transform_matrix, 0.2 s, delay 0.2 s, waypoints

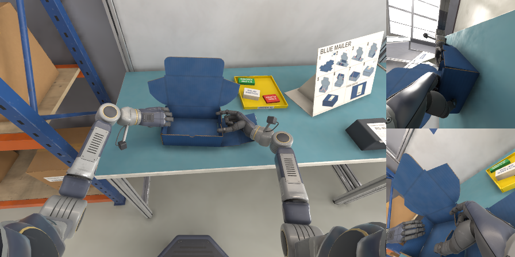R 561 -107 973, 3 98 -20, 100 -3 0, 54, tips 24 -1 125, 20 92 126, 7 43 73, -10 40 65, -22 39 58. L 582 124 946, 60 -24 -77, 14 97 -19, 4, tips 17 -39 122, 21 -57 124, 5 -58 123, -12 -59 121, -28 -62 109. Base. Head 0 52. Camera 105 2 1508, 62 0 -78, 0 -100 0
right matrix: 0.007 1.000 0.030 0.561 0.198 -0.031 0.980 -0.107 0.980 -0.001 -0.198 0.973; gripper: 0.054; thumb: 0.024 -0.001 0.125; index: 0.020 0.092 0.126; middle: 0.007 0.043 0.073; ring: -0.010 0.040 0.065; little: -0.022 0.039 0.058
left matrix: -0.790 0.145 0.596 0.582 -0.003 0.971 -0.240 0.124 -0.613 -0.191 -0.766 0.946; gripper: 0.004; thumb: 0.017 -0.039 0.122; index: 0.021 -0.057 0.124; middle: 0.005 -0.058 0.123; ring: -0.012 -0.059 0.121; little: -0.028 -0.062 0.109
base: 0.000 0.000 0.000
head: 0.003 0.903

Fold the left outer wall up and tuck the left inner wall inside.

right matrix: 0.013 1.000 0.020 0.562 0.209 -0.022 0.978 -0.106 0.978 -0.008 -0.210 0.963; gripper: 0.056; thumb: 0.015 -0.001 0.125; index: 0.015 0.095 0.126; middle: 0.007 0.044 0.072; ring: -0.010 0.040 0.064; little: -0.022 0.039 0.059
left matrix: -0.791 0.139 0.595 0.583 -0.008 0.971 -0.238 0.122 -0.611 -0.193 -0.768 0.942; gripper: 0.000; thumb: 0.018 -0.044 0.121; middle: 0.004 -0.054 0.121; ring: -0.012 -0.056 0.120; little: -0.028 -0.061 0.109
